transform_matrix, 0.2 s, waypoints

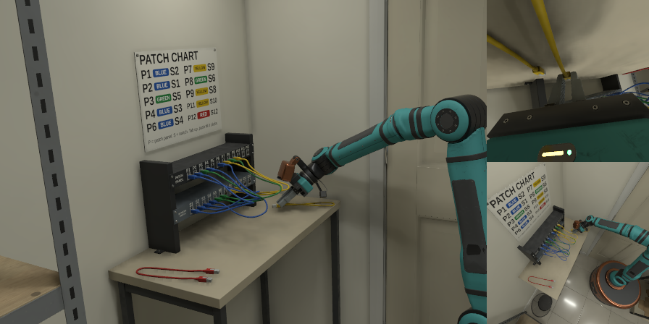R 785 -53 34, 53 58 -62, -74 67 0, 13. Camera -175 1374 599, 60 -76 -23, -79 -61 -6
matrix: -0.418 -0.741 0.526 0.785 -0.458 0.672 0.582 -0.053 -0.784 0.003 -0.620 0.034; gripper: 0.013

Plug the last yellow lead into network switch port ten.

matrix: -0.443 -0.703 0.556 0.788 -0.434 0.711 0.554 -0.053 -0.784 0.004 -0.620 0.102; gripper: 0.000
